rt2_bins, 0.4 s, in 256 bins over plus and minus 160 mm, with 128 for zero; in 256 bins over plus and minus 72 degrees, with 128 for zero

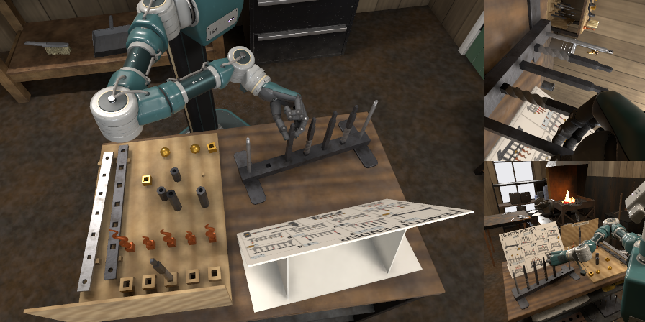R 524 -139 150, 73 -51 -45, 57 82 -1, 9, tips 13 32 126, 21 55 125, 4 56 125, -10 40 66, -21 39 60. Base. Camera 799 -569 823, -39 36 -85, 72 70 -4

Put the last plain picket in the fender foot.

0 127 128 173 128 128 128 221 129 124 128 128 131 128 128 132 128 128 128 128 128 128 128 128 128 128
